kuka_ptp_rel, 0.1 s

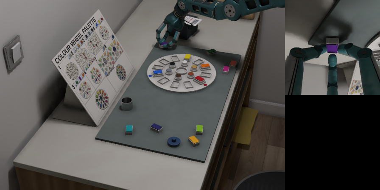R joints 27 51 34 -10 -52 -110, 674 -244 38, 42 31 -85, -17 95 27, 17, tips 0 -21 152, 17 10 151, -8 5 148. Torso joints 715. Base. Camera 104 1583 1121, 28 -76 -58, -94 -33 -3

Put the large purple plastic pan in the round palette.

PTP_REL {A1 -0.49, A2 -2.04, A3 5.99, A4 0.65, A5 -4.04, A6 -1.35}
GRIP(2.3)
